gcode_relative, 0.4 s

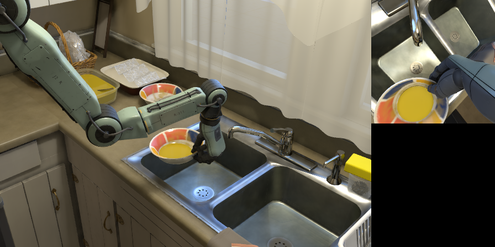R 569 -143 987, -17 65 -74, 18 -72 -67, 0, tips 20 47 148, 30 64 149, 9 66 150, -13 52 67. Camera -249 -966 1803, 58 63 -52, 74 -68 1

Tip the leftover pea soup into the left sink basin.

G91 G1 X5.0 Y-72.0 Z-7.0 A-4.5 B-1.4 C-2.7 S0.3
